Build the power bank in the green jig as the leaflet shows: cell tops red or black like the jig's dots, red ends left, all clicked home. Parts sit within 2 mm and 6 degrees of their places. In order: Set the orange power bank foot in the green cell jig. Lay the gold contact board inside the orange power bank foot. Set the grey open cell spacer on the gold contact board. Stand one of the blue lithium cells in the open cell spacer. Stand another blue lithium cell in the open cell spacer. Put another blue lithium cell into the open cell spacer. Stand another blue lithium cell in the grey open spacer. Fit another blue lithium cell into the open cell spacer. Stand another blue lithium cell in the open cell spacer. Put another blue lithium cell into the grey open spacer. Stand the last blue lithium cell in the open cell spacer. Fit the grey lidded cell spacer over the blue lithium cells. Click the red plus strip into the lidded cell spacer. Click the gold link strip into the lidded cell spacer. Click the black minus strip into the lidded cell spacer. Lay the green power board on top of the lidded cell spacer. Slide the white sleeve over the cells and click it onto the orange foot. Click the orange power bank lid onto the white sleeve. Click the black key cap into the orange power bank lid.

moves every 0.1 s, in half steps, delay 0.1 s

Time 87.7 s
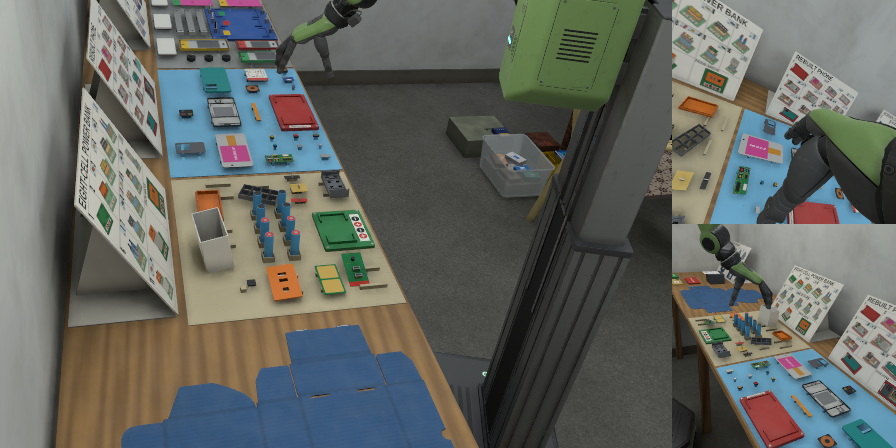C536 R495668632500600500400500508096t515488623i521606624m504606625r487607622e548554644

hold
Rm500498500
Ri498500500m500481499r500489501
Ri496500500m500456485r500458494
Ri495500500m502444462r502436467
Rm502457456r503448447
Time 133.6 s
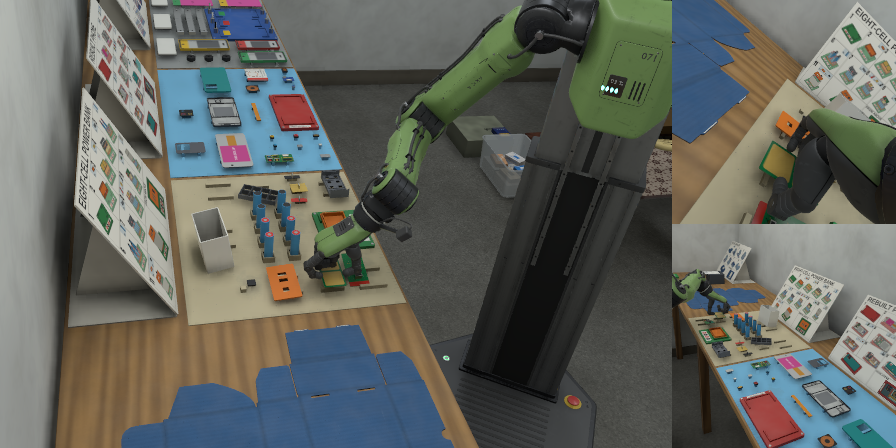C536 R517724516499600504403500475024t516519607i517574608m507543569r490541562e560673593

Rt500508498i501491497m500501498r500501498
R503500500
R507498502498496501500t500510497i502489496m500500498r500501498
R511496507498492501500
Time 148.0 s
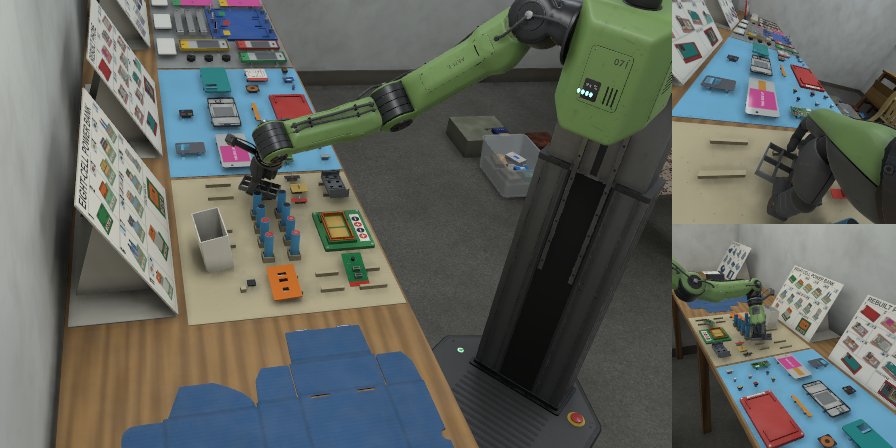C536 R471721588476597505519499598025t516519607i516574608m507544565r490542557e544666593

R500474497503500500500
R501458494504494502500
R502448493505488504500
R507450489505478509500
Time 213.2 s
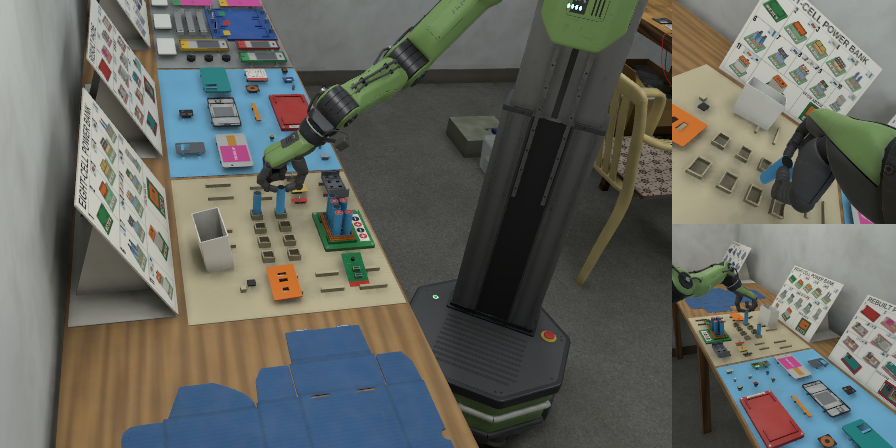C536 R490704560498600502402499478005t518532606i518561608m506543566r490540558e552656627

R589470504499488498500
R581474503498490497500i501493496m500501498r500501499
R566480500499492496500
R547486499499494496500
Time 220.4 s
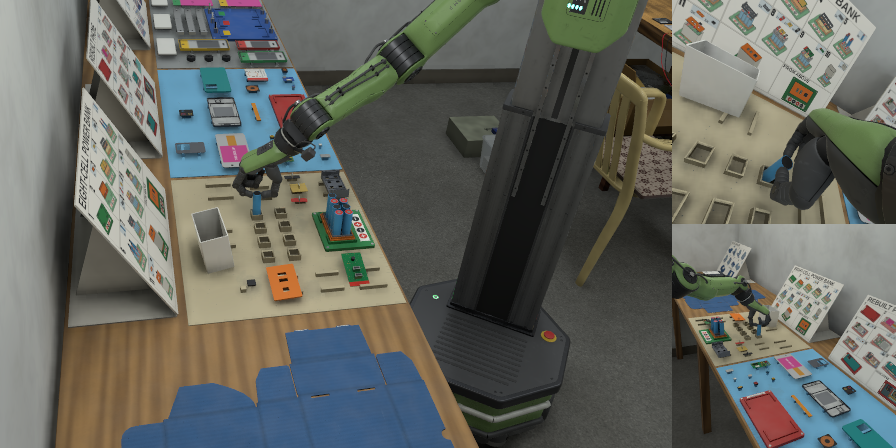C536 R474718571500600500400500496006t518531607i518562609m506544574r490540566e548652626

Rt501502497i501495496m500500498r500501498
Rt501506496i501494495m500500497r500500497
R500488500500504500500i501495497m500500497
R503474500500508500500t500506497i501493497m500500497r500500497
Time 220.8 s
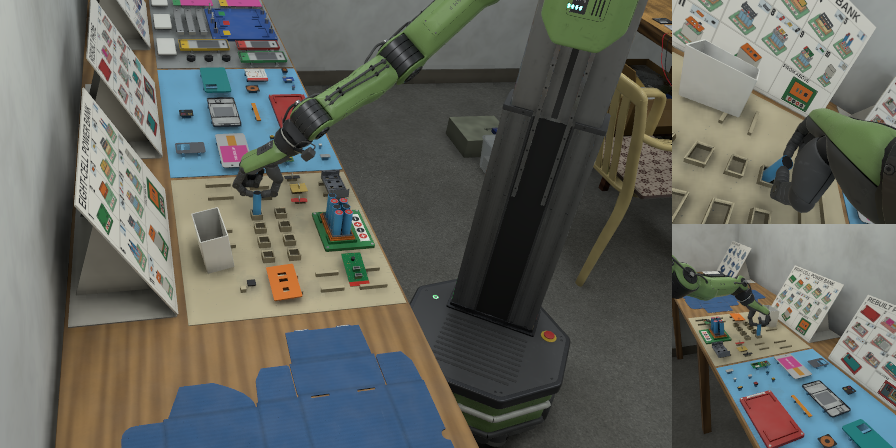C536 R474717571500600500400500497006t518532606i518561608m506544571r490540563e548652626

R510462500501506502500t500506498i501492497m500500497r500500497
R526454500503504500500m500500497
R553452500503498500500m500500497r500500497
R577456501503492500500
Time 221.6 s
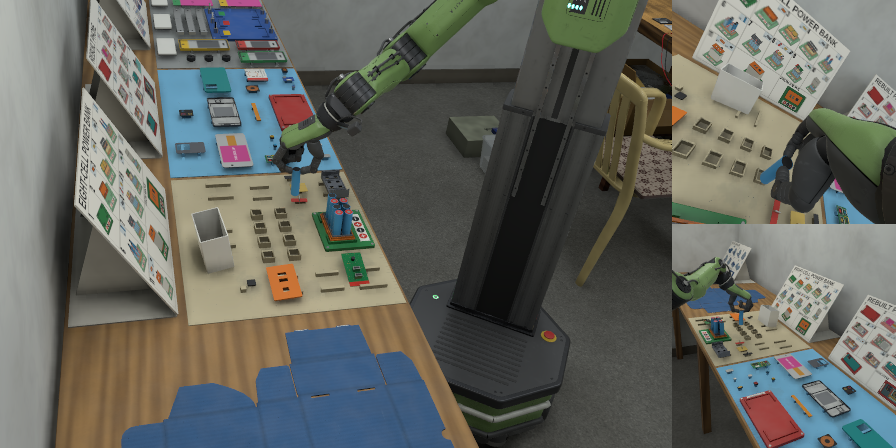C536 R495701572498600502400498494005t518532606i518560608m506544565r490541557e552656640

R564482498498492497500
R547488499498494497500
R526494498m500500499r500501499
hold
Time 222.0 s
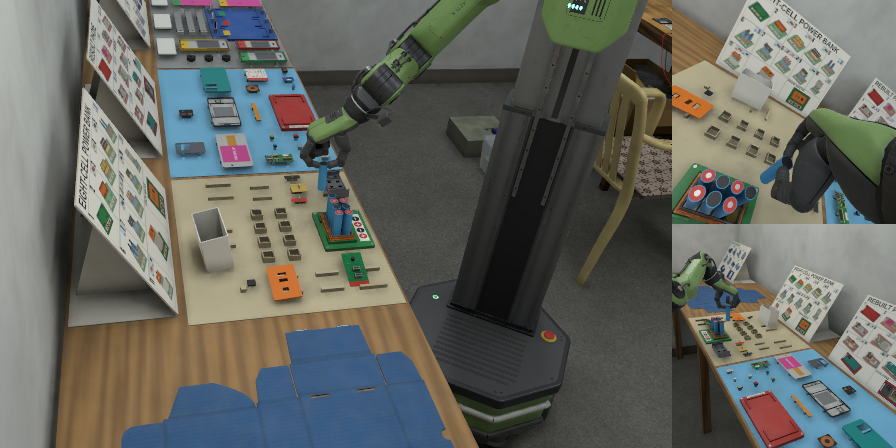C536 R509696572499600500401499488006t518532606i518560608m506545563r490542556e556659646

R502500499502500499500
hold
R502500499
hold
hold
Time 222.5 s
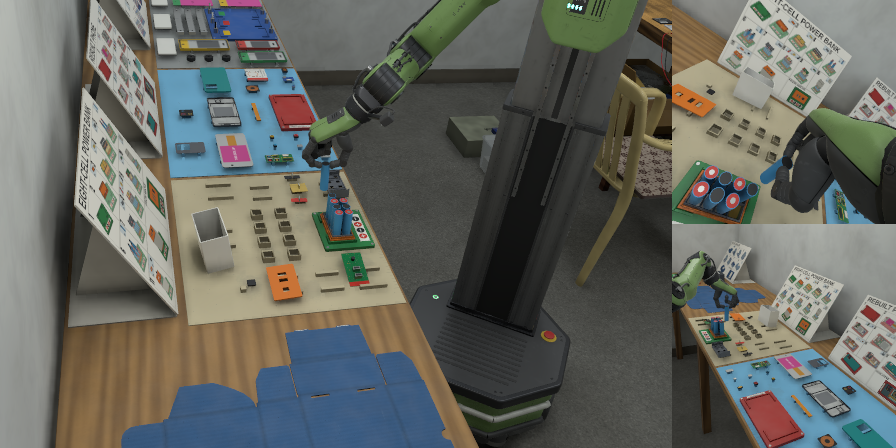C536 R510696572500600500401500488006t518532606i518560608m506545563r490543556e556659646

R522498498498488501500
R543498500498476504500
R545498503500476503500
R537500499498482501500
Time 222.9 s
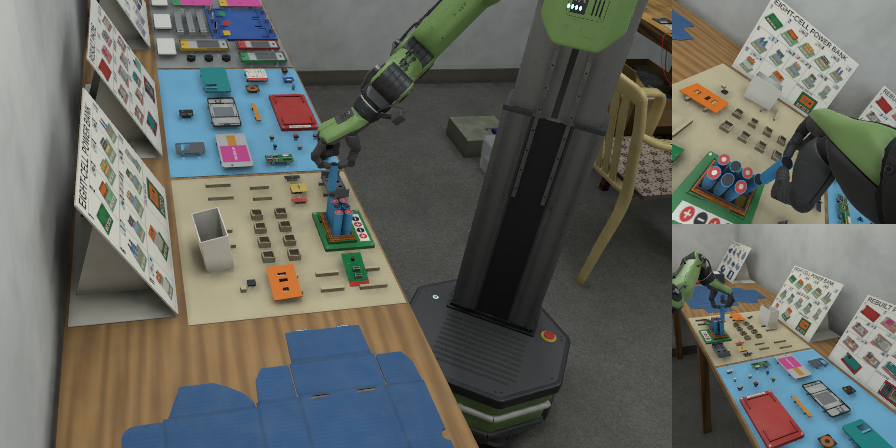C536 R515695572499600499403498477006t518532606i518560608m506545563r490543556e558660649

R523508497500486500500
R513518497500490500500
R506528498499492498500
R503534500500490500500
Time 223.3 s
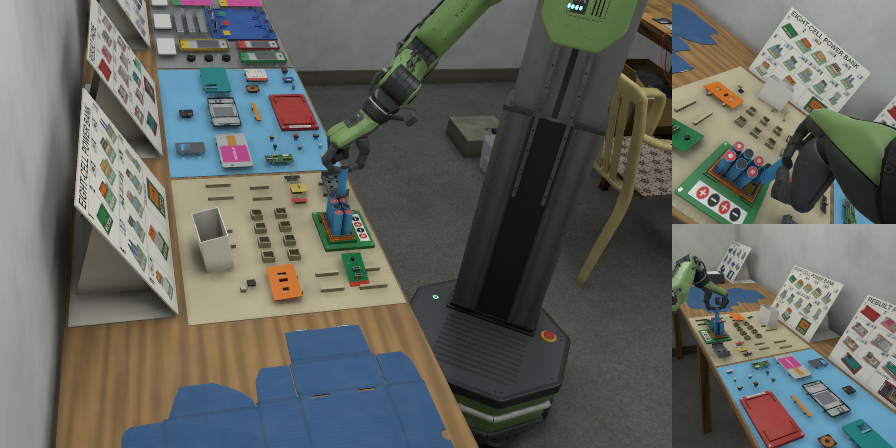C536 R520698572499600499405498468006t518532606i518560608m506545562r490543556e561661652

R501540502500488500500
R500542500500488500500
R500536497500490500500
R502530499500492500500
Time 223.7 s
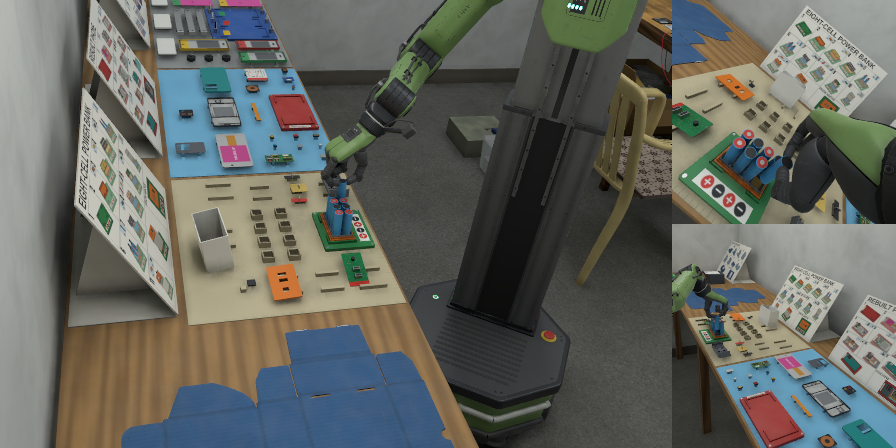C536 R520707572499600499409498460006t518532606i518560608m506545563r490543556e564662654

R500522500500494500500
R500514500
R500510500500498500500
R500508500
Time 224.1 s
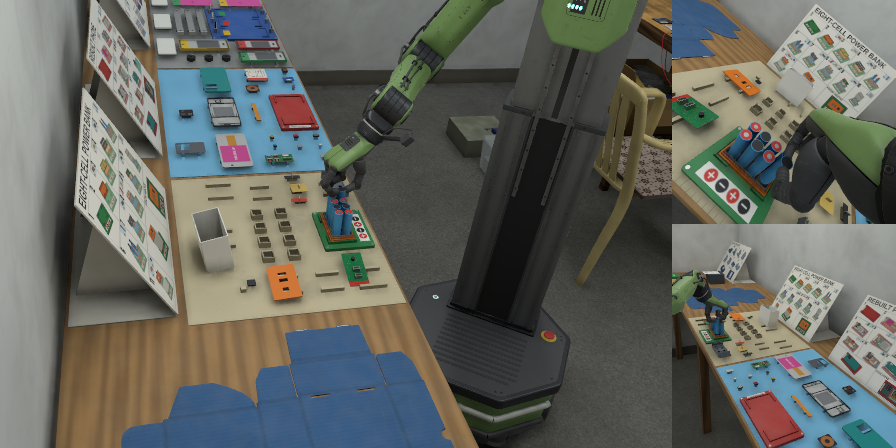C536 R520711572499600499410499456006t518532606i518560608m506545562r490543556e565662654

hold
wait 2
Rt500503498i501496498
Rt501500500i500499500
Rt500498500i500501500
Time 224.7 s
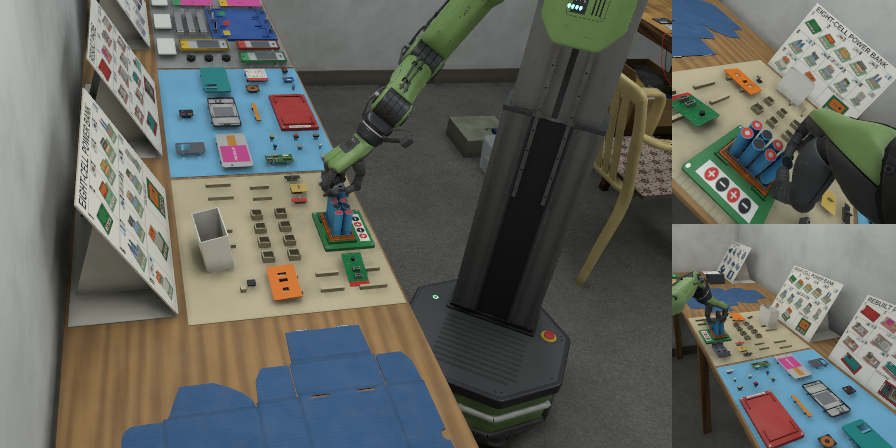C536 R520712572499600499410499456006t518532606i518560608m506545562r490543556e565663654

Rt500497500i500503500
Rt499496501i499503500
Rt500497500i500503500
Rt500499500m500499505r500498504
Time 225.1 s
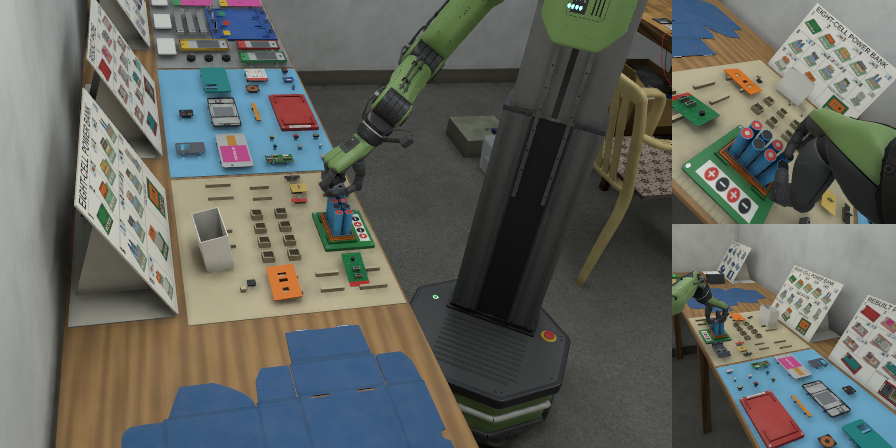C536 R520712572499600499410499456010t518529607i518563609m506545562r490543556e565663654

Rt500501499i500501499m500498507r500497506
R500496500m500499508r500498508
R500486500m500500506
R502478509500500503500m500500505r500500504
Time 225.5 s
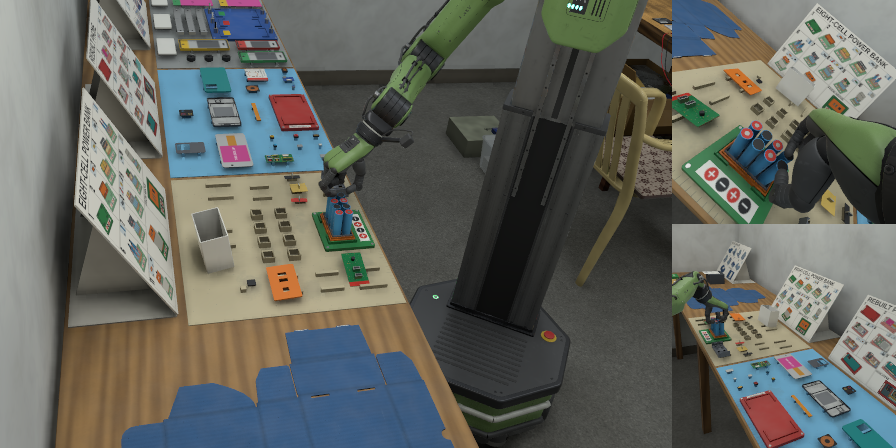C536 R520712572499600499410499456011t518528606i518565608m506543569r490540561e565663654

R500476523498502504500m500500503
R497486545500508503500t499492501i499508500r500500502
R496502566500512503500t498487503i498515502
R494514578498512501500
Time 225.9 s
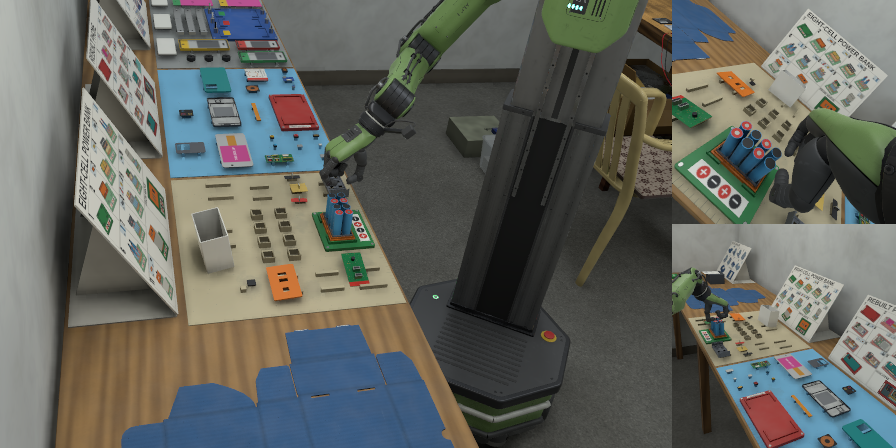C536 R520707577496600499409496458012t518528606i517566608m506543574r490540565e563659660

R494520581500512500500t498492501
R496520576502512499500t499496500
R496520569502512499500
R496518556500510497500
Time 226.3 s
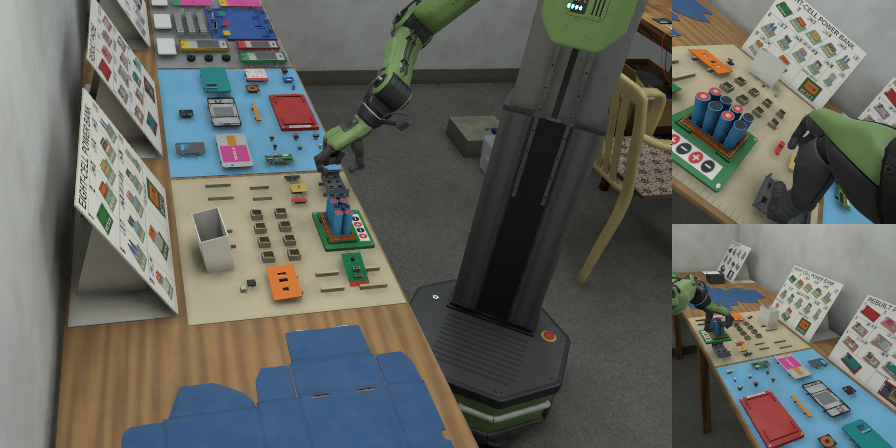C536 R518711594496600499406496467032t515515609i515580610m506543574r490540566e558650675

R497516545500508497500
R499510528
R499504511
hold
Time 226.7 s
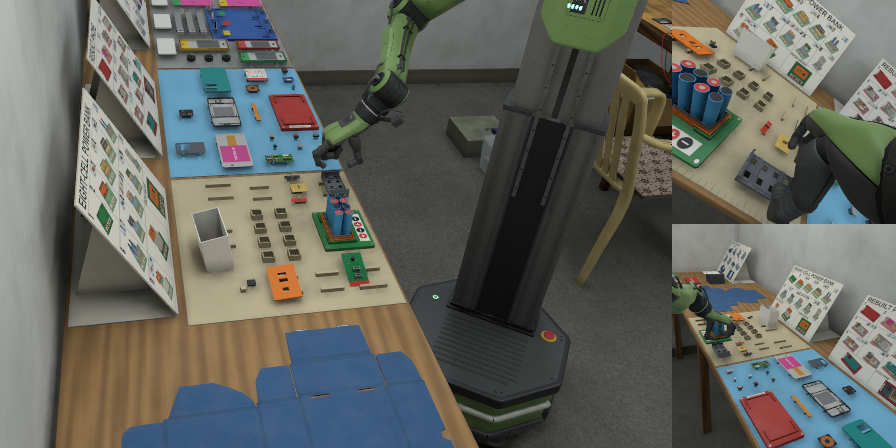C536 R518714604498600499404497472033t515514609i515580610m506543574r490540566e556644681

hold
hold
R502510499e502512499
R502526499e502528499
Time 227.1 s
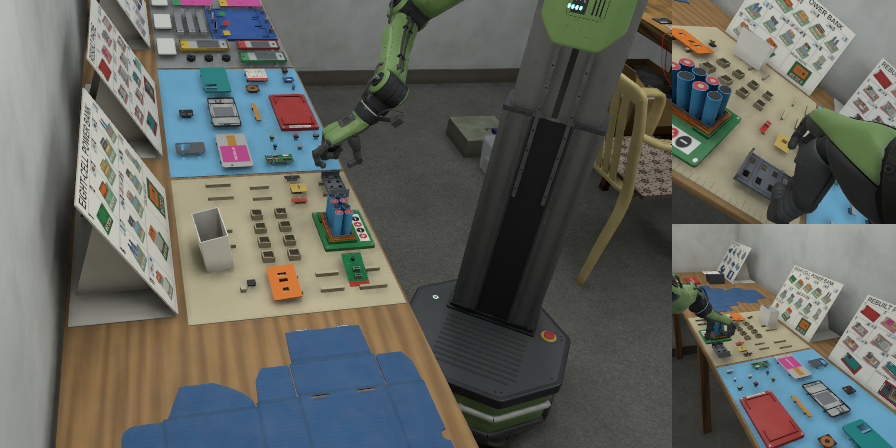C536 R518714604497600499404497472033t515514609i515580610m506543574r490540566e556643682

R500536500e500538500
R500534500e500536500
R500524500e500526500
hold
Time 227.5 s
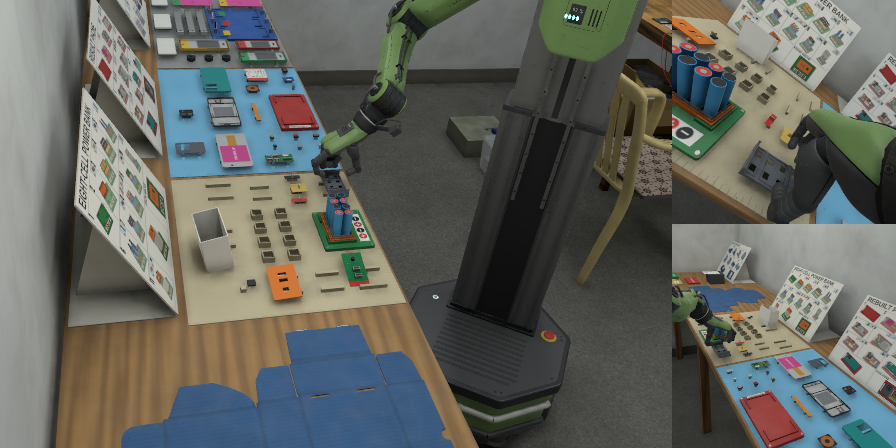C536 R518721604498600499404498472033t515514609i515580610m506543574r490540566e556650681

hold
hold
hold
R500514500506502498500
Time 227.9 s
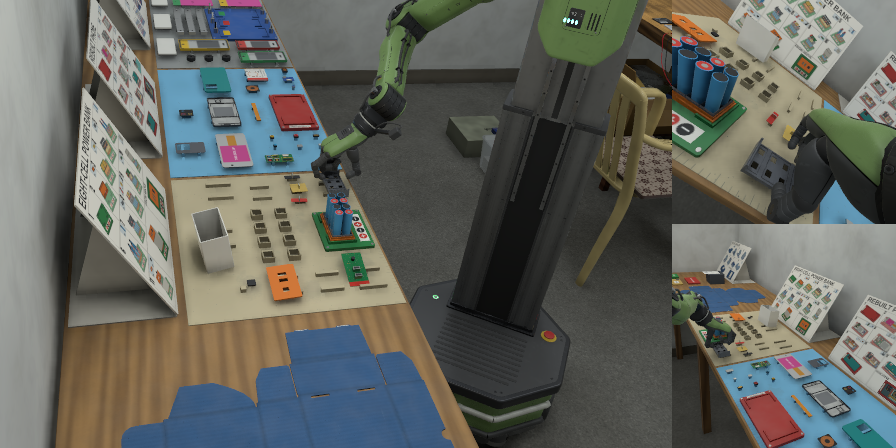C536 R518722604498600499404498472033t515514609i515580610m506543574r490540566e556651681

R500526500510502497500
R499526498503500498500
R500520500496498498500
R501514502
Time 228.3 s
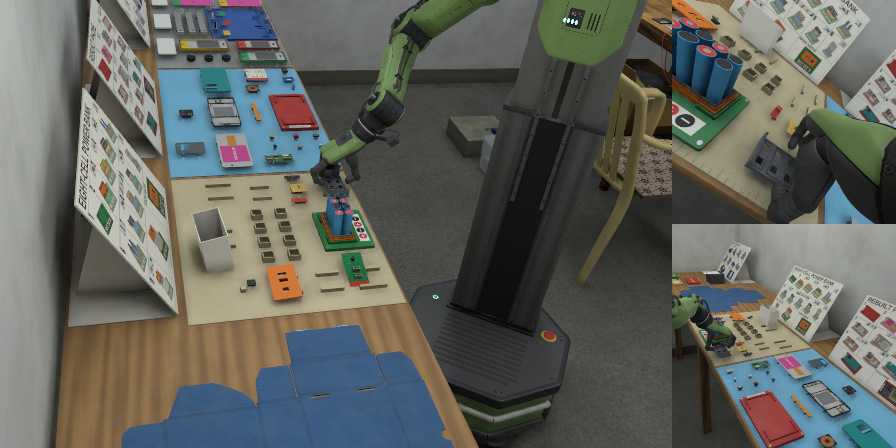C536 R518727604499600503404500473033t515514609i515580610m506543574r490540566e559656679

R501510502496500498500
R500506500
hold
hold
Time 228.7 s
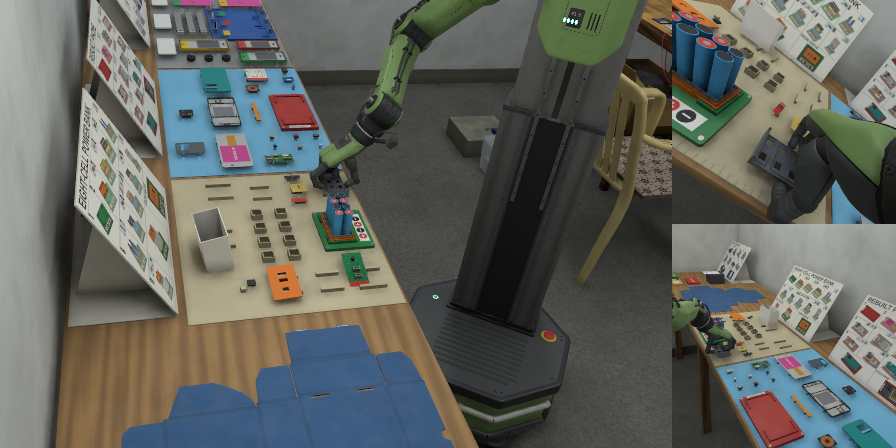C536 R518729605500600500404500473033t515514609i515580610m506543574r490540566e560656679

Rt501504498i501496498
Rt501505498i501495498
hold
Rt500504499i500496499
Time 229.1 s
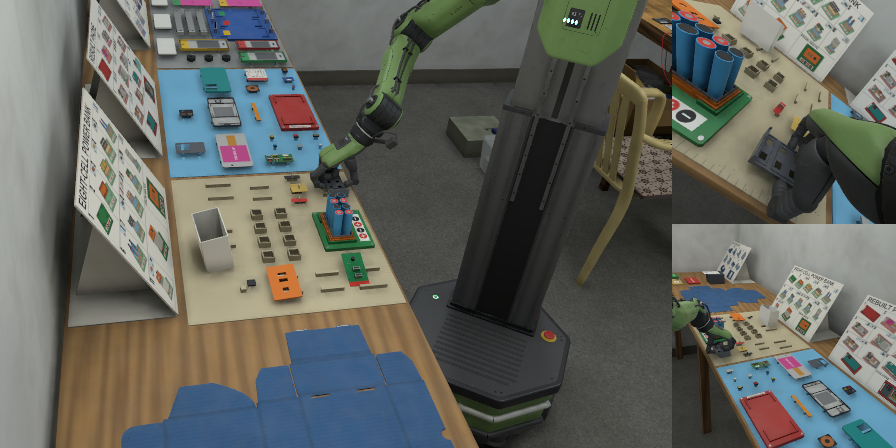C536 R518729605500600500404500473028t516517607i516576608m506543574r490540566e560656679

Rt500502499i500498499
Rt500505499i501495498m500500498r500500498
Rt500508498i501492497m500500497r500500497
Rm500500497
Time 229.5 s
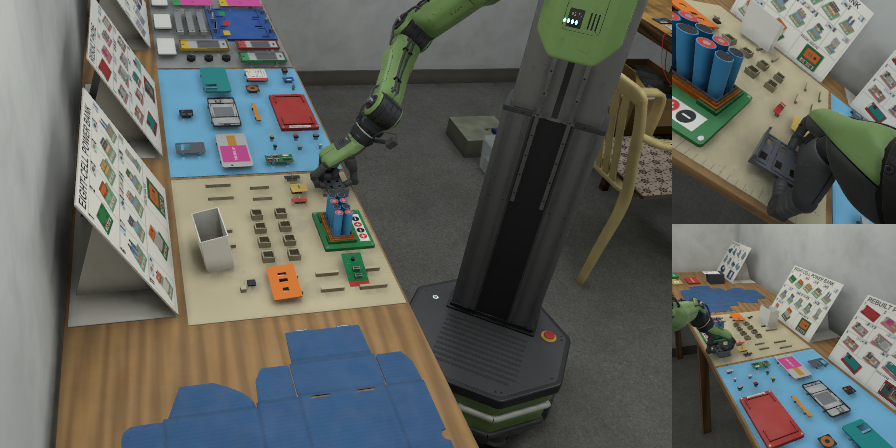C536 R518729604500600500404500473026t516518606i516575608m506543573r490540566e560656679

R500498500t501508498i501492498m500500497r500500497
R499492498503500500500m500500497r500500497
R502486499507500502500t501507499m500500497
R502476499510500503500m500500497r500500497
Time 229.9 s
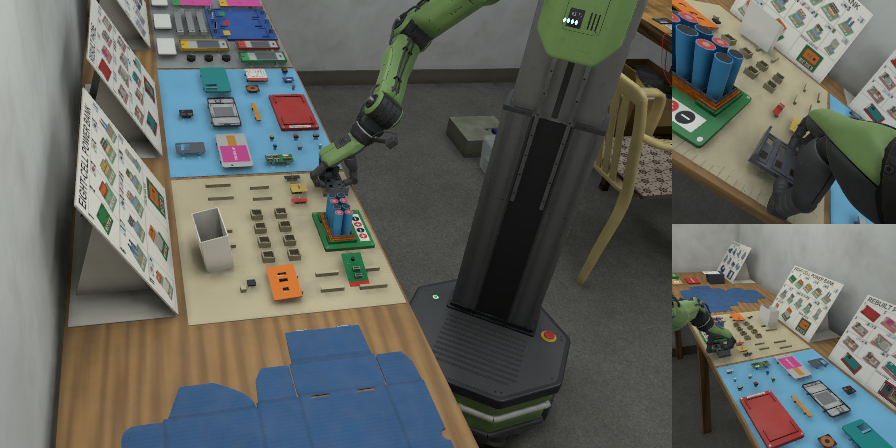C536 R517728604500600502404500473024t516520606i516575607m506543569r490540561e560656679

R502472499511502504500
R502480499m500500497r500501497
R500492500503500500500
hold
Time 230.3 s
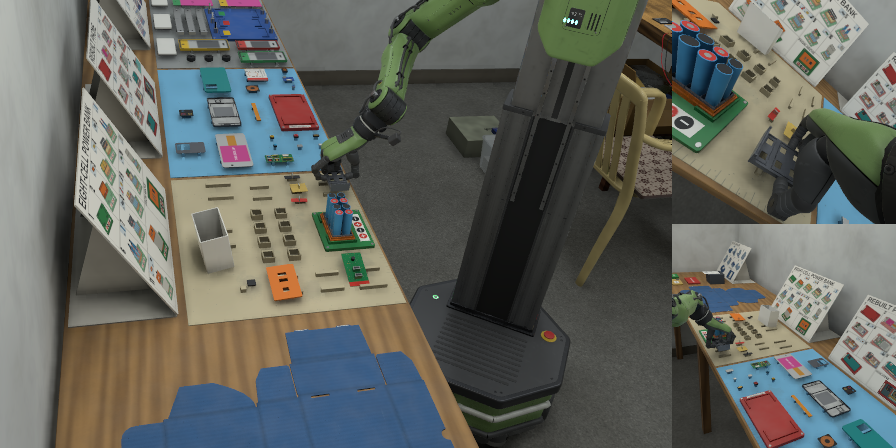C536 R518724604498600508404500474025t516519606i516575607m506544566r490541558e558656678

Rm500501498r500501498
hold
R500492497e500494500
R502478499e500480500
R500462500e498464501
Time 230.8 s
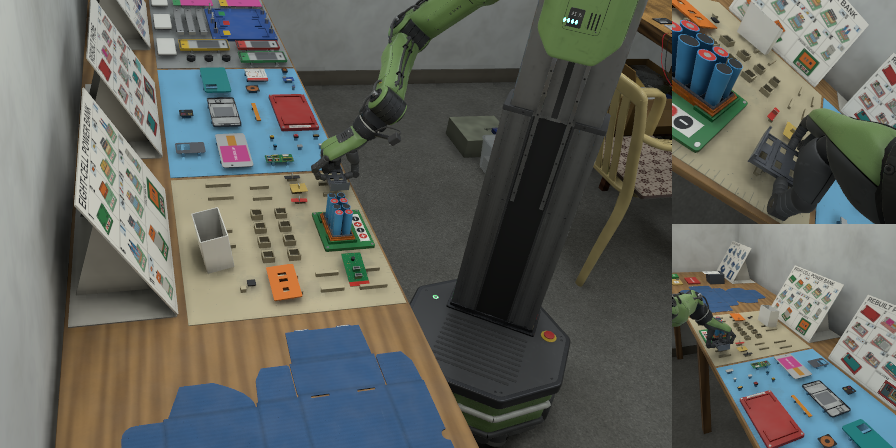C536 R518723604498600508404500473025t516519606i516575607m506544563r490542556e558655678

R500452500e497454502
R500444500e494450502
R500444500e494450502
R498452501e497454502
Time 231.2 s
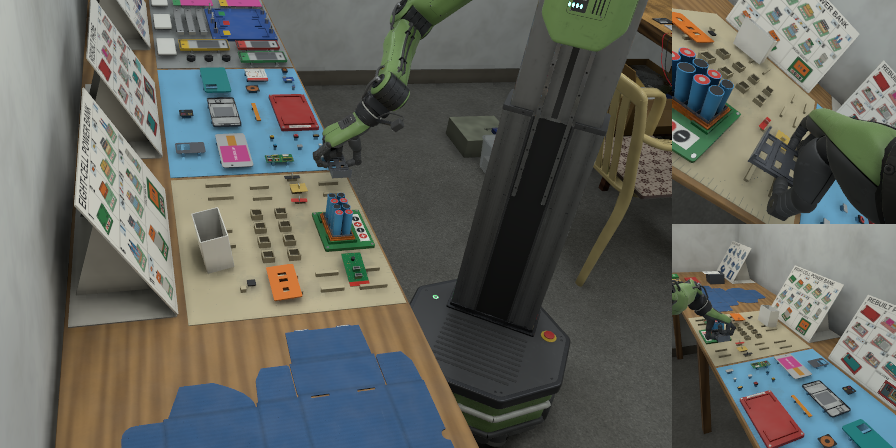C536 R518713604497600508404499473025t516519606i516575607m506544563r490542556e558645678

R498456501e498456501
R500458500e500458500
R500458500e502458499
R500466500e503460498
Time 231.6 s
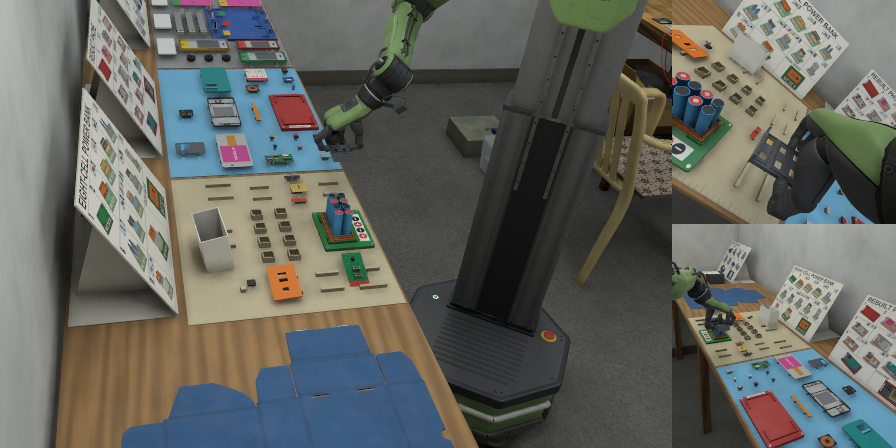C536 R518703604497600508404499473025t516519606i516575607m506544563r490542556e558635678

R500478500e502476499
hold
hold
B500500501
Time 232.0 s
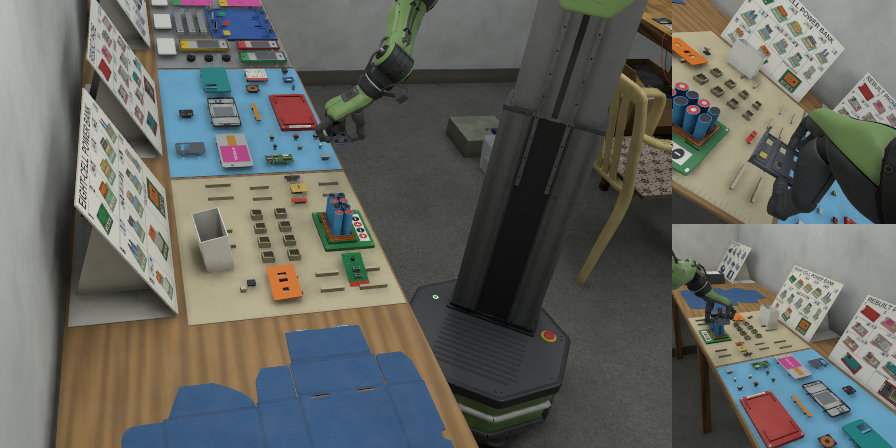C536 R518698605498600508404500473025t516519606i516575607m506544563r490542556e558630678

B500500508
B500500522
R500498497 B500500539
B500500553
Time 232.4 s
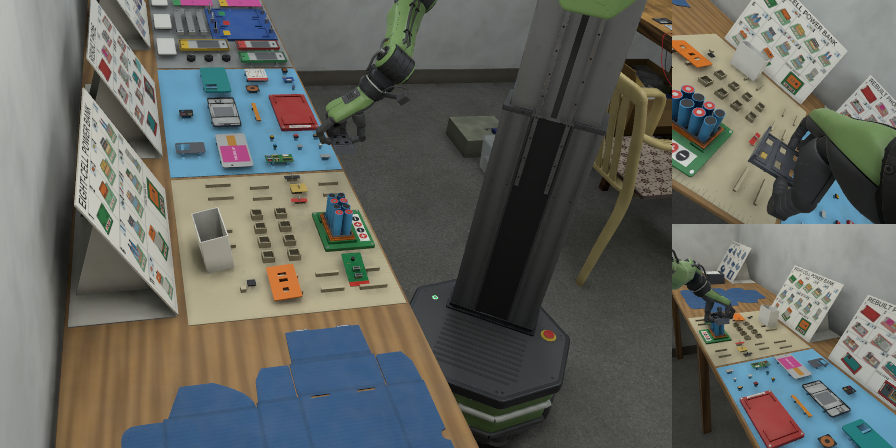C536 R518698603498600508404500472025t516519606i516575607m506544563r490542556e557630676

B500500562
R500500497 B500500567
R502500499 B500500567
B500500562
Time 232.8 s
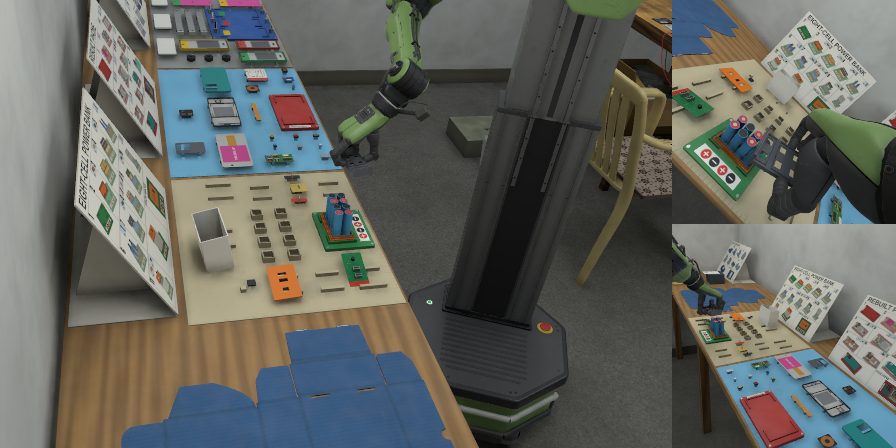C536 R527698578496600507411500454025t516519606i516575607m506544563r490542556e552630658

B500500553
B500500541
B500500526
R500500503
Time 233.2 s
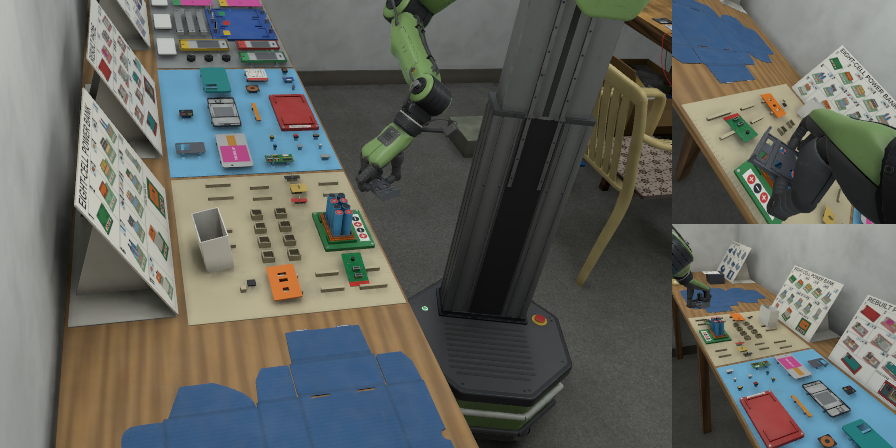C536 R539698558495600507420500440025t516519606i516575607m506544563r490542556e550630642

R498500504
hold
hold
hold
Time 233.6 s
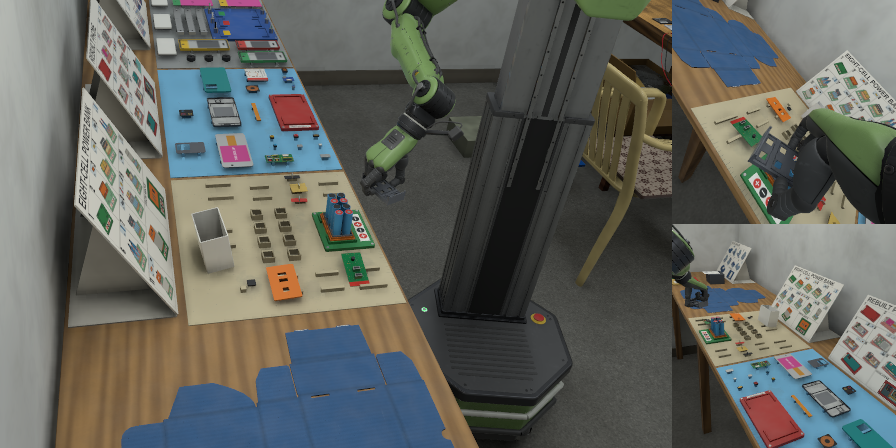C536 R540698557495600506421500439025t516519606i516575607m506544563r490542556e549630640

R500500500
R490506503500506500500
R478512507497512500500
R467518510496520498500
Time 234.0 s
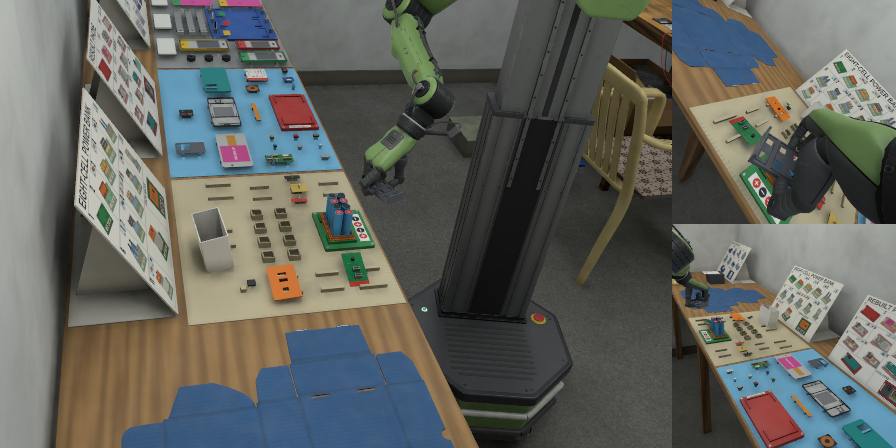C536 R539698557495600507420500440025t516519606i516575607m506544563r490542556e549630640

R460522513496524498500
R454526516494526499500
R449526516494528499500
R452524517494528499500
